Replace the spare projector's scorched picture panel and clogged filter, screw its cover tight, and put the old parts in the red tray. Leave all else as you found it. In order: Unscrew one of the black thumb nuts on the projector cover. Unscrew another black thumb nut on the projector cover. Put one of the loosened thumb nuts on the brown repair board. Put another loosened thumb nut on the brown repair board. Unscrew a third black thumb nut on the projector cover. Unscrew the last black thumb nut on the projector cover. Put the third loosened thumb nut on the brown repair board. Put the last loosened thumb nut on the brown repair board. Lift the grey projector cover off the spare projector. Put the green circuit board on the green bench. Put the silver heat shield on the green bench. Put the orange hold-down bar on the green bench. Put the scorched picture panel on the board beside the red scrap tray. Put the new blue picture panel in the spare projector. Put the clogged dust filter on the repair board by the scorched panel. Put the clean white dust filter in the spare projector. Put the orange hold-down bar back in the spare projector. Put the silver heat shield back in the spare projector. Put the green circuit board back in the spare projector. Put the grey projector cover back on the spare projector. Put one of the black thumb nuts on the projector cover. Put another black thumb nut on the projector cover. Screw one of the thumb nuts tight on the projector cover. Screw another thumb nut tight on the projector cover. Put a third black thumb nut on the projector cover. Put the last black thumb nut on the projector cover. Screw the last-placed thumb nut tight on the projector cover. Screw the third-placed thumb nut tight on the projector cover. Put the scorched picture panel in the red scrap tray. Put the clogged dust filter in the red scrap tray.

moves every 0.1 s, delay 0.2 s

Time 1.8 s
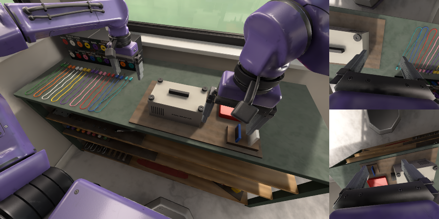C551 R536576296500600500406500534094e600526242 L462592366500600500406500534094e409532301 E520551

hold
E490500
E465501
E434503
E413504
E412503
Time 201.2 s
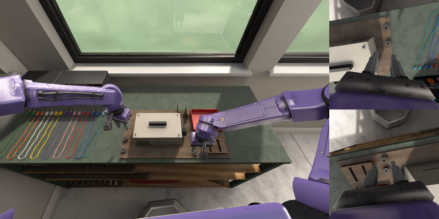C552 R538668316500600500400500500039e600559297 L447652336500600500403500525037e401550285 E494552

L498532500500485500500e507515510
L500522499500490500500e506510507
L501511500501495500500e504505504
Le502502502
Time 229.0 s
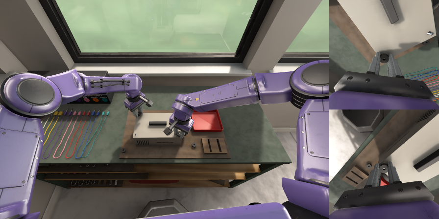C552 R516656330500600500428500569024e583556306 L463656360500600500420500440024e426558297 E494552

R500500500500571500500 L500500500500570500500
R500500500500570500500 L500500500500570500500
R500500500500570500500 L500500500500570500500e488516501
R500500500500570500500 L500500500500570500500
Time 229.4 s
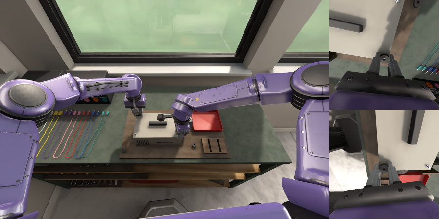C552 R516656330500600500504500600024e583557306 L463655360500600501402500519024e421563297 E494552

R500500500500570500500 L499500500500570500500
R500500500500570500500 L499500500500571500500e490516500
R500500500500571500500 L499500500500571500500
R500500500500571500500 L499500500500570500500e492517500
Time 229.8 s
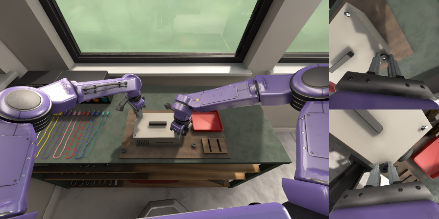C552 R516656330500600500576500565024e584559306 L463656360500600500448500586024e417568297 E494552

R500500500500571501500 L499500500500570500500
R500500500500570501500 L499500500500570500500e494514499
R500500500500570501500 L499500500500570500500
R500500500500570500500 L499500500500570500500e494514499
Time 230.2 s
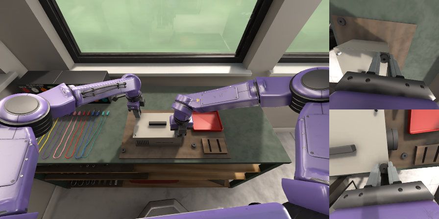C552 R516656330500600500599500486024e586561306 L463655360501600500529500596024e414573297 E494552

R500500500500570500500 L499500500501570500500
R500500500500571500500e503504500 L499500500501570500500e495515498
R500500500500570500500 L499500500501570500500
R500500500500568500500 L499500500500568500500
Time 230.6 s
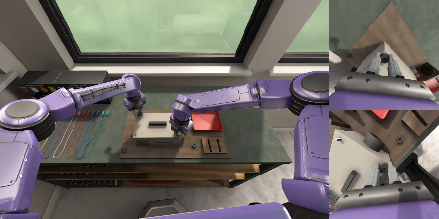C552 R516656330500600500556500417024e587563306 L463656360500600500590500543024e412578296 E494552

R500500500500556500500 L499500500500556500500e498511499
R500500500500536500500 L499500500500536500500
R500500500500517500510 L499500500500517500510
hold
